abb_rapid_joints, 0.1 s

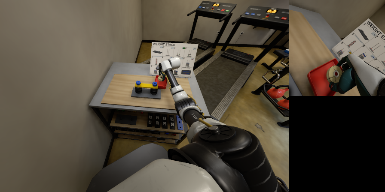R joints 35 32 72 25 -72 2, 581 -492 964, 0 0 -100, 98 -21 0, 33, tips 15 14 124, 16 79 125, 7 45 63, -10 43 56, -22 42 51. Torso joints 408. Base. Head -28 49. Camera 64 -42 1506, 57 -31 -77, -47 -88 0
MoveAbsJ [35.2,31.7,72.1,25.3,-72.0,2.4], vmax, fine, tool0;
g_MoveTo 33.3;
Set_thumb [14.9,13.6,124.4];
Set_index [15.7,78.8,125.4];
Set_middle [6.6,44.9,63.0];
Set_ring [-10.4,43.1,55.7];
Set_little [-22.0,41.9,51.0];
Set_torso [407.8];
Set_base [0.0,0.0,0.0];
Set_head [-28.3,49.3];

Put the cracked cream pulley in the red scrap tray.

MoveAbsJ [34.1,30.6,68.7,24.8,-67.6,1.2], vmax, fine, tool0;
g_MoveTo 18.4;
Set_thumb [16.1,35.6,120.4];
Set_index [17.6,56.4,121.3];
Set_middle [6.6,45.0,63.0];
Set_ring [-10.1,42.6,55.6];
Set_little [-21.6,41.9,51.2];
Set_base [-0.1,0.0,0.0];
